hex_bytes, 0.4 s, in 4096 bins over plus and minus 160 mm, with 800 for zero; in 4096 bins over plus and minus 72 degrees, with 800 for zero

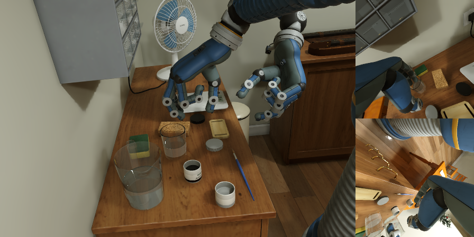R 184 422 782, -85 26 -46, 51 61 -61, 35, tips 27 33 198, 27 117 200, 11 70 120, -19 65 107. L 10 427 795, 0 100 0, 99 0 14, 66, tips 27 -29 198, 42 -120 200, 11 -121 200, -18 -65 106. Camera 578, -5 50 87, 100 10 0

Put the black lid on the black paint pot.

76E95188B88985E9A1C57800800800800800800800800800800800800B7383C9427FA7FF81291E800800800800800800800800800800800800
